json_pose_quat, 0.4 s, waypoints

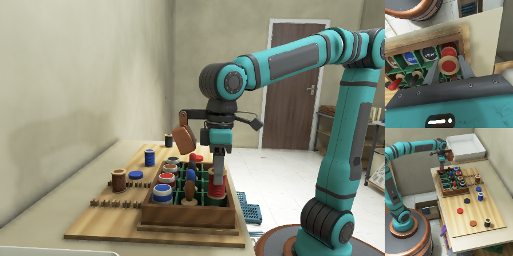R 506 179 137, 0 0 -100, 12 99 0, 44. Camera 619 707 366, -9 -97 -21, -100 9 3
{"arm": {"position": [0.506, 0.179, 0.137], "rotation": [0.002, -0.061, -0.998, 0.000], "gripper": 0.044}}

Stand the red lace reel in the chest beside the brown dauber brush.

{"arm": {"position": [0.505, 0.179, 0.129], "rotation": [0.002, -0.061, -0.998, -0.001], "gripper": 0.039}}
